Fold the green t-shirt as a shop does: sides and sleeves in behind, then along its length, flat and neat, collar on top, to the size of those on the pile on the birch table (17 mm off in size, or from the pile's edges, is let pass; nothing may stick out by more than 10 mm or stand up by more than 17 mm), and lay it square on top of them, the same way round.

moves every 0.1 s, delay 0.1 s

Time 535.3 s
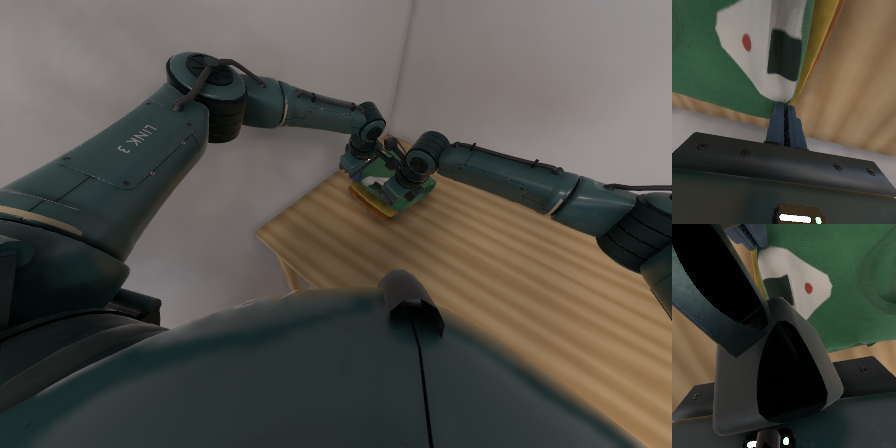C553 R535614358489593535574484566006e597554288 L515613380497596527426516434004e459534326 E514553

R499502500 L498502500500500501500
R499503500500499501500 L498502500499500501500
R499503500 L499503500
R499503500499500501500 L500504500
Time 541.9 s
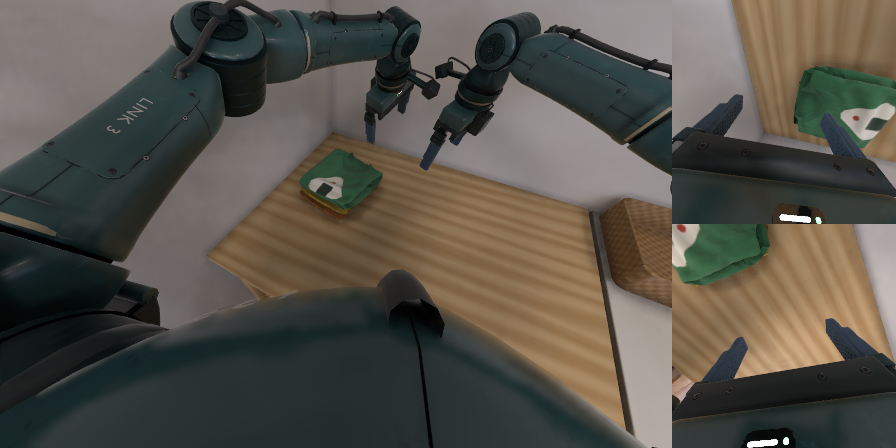C553 R559579362496599516573491568110e599534289 L532577392512593535431533436109e469522322 E514553

R497501504502499499495 L496501502501499499495
R496502506502499499500 L495502504
R493502508502498499494 L492502505501498499494
R492503509503497499500 L490502506501497499500
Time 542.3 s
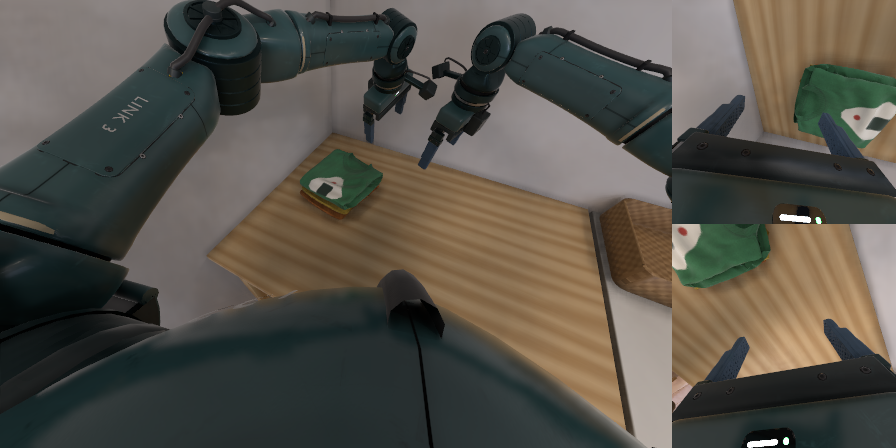C553 R558580364497598518572489569105e599535289 L531577393512592536432535436104e468522323 E514553

R492504510504497498495 L490503507502497499494
R492505511505497498500 L489504508502497498500
R491505512505497498493 L487505508502497498494
R490505513505496498500 L487505508502497498500
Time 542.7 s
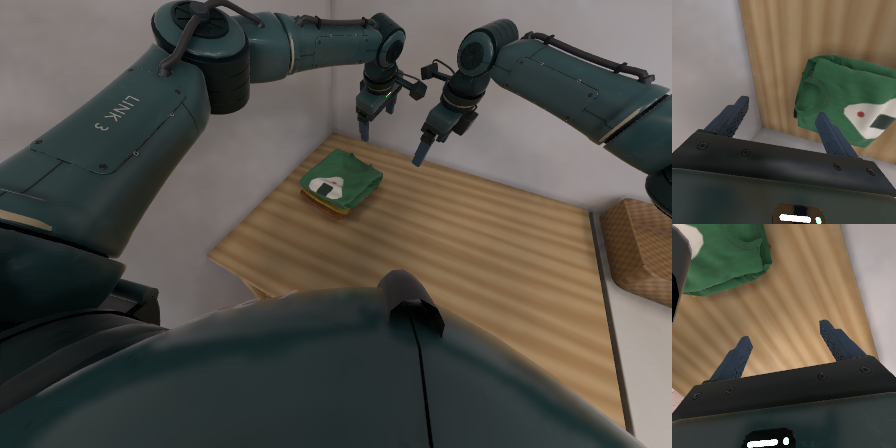C553 R554581368498597524568484571095e595535291 L526578395513591539436538433093e463522324 E514553

R488505514506496498493 L487505508502497498493
R488506514506496498500 L486506509502496498500
R488507513507495498492 L486507509502496498492
R488508513507495498500 L486507509503496497500
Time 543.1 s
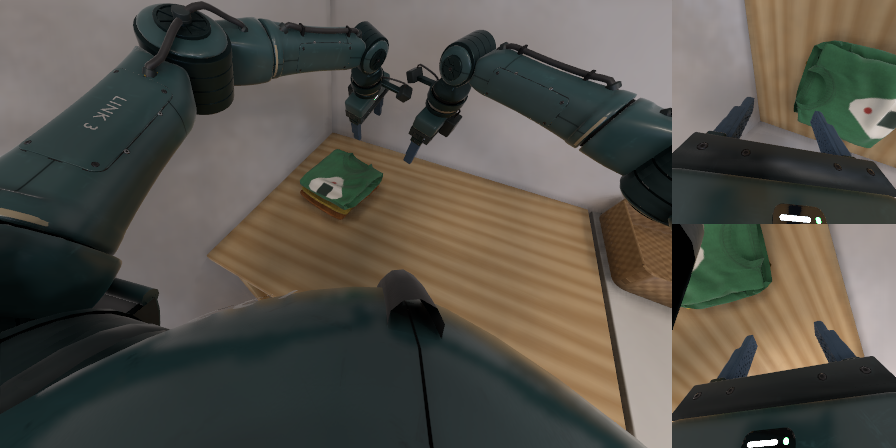C553 R549584374499595532563476574081e591537293 L520581399513589543440542432080e458523325 E514553

R488508513507495498492 L487507509503496497492e489499501
R487508512507495497500 L486508509503496498500
R488509511507495497493 L487508508503496498493
R487509510507496497500 L488510508503496497500
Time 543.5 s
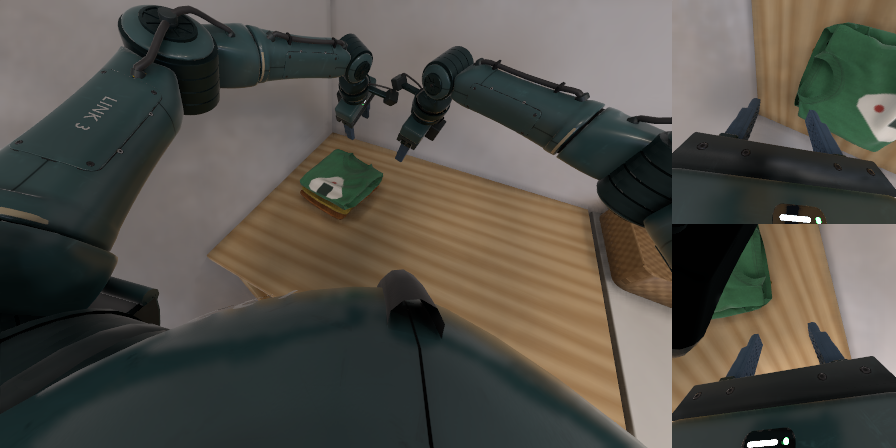C553 R544587379500591541557466575065e588539295 L514584403514587548446547430064e453523326 E514553

R488510509507497498494 L488511508503497497494
R487511508507498498500 L488512507502498498500
R486512508507498497494e490503504 L489512507502499498495
R486513508506499497500 L489514507503500498500
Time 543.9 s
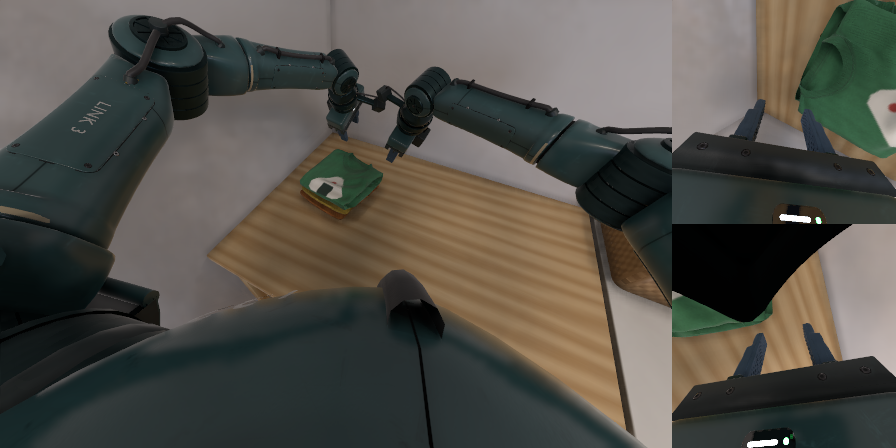C553 R538592383501586551551456574052e584542296 L509589406515584552451552430051e449526326 E514553

R487513508506499498494 L488515507503500498494
R488514507506499498500 L490515506503500498500
R489514507506499498495 L491514506503500498494
R491513506506499498500 L493514505503500498500
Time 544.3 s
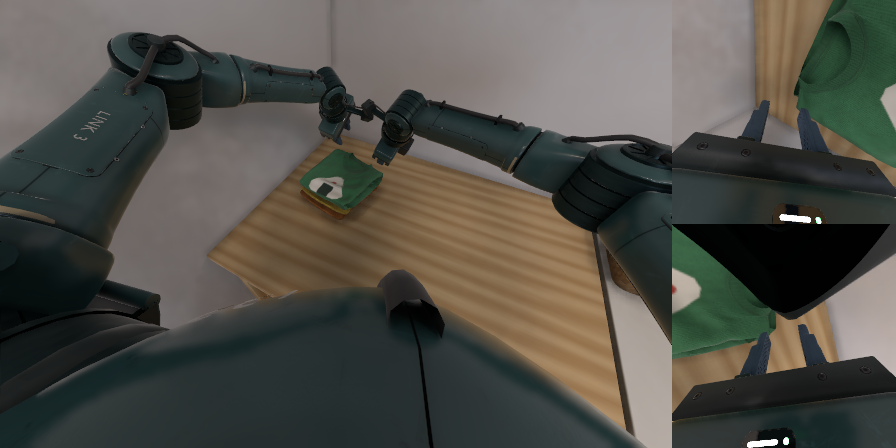C553 R532597387503581559548448570040e579545297 L504595409517581555453556432040e445530327 E514553

R492512505505499498495 L494514504503500498496
R495511503505500498500 L496513503503500498500
R497511502505500498500 L498511502502500498500e500503500
R498510501 L499510501
